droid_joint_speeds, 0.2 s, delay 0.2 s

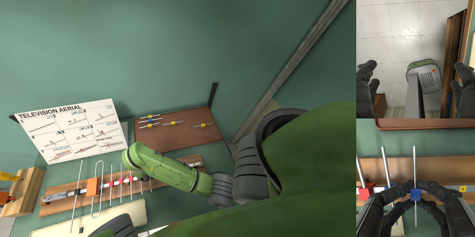R joints -46 -42 74 74 130 134 -83, 300 26 63, 1 0 -100, -21 -98 0, 1, tips 19 -9 145, 18 8 145, -18 8 145, -18 -9 145. L joints 100 -30 75 73 75 -165 139, 19 541 134, 0 0 -100, 96 -28 0, 126, tips 18 74 147, 18 -74 147, -18 -74 147, -18 74 147. Torso joints 785. Base. Head -25 55. Camera 96 -29 761, 52 -24 -82, -42 -91 0

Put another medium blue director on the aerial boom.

[0.00, 0.00, 0.00, 0.00, 0.00, 0.00, 0.00, 1.00, 0.001, -0.032, 0.014, 0.000, 0.046, 0.021, 0.000, 0.039, 0.022, 0.000, -0.037, 0.018, 0.00, 0.00, 0.00, 0.00, 0.00, 0.00, 0.00, 0.00, 0.000, 0.000, 0.000, 0.000, 0.000, 0.000, 0.000, 0.000, 0.000, 0.000, 0.000, 0.000, 0.000, 0.000, 0.000, 0.00, 0.00, 0.00]
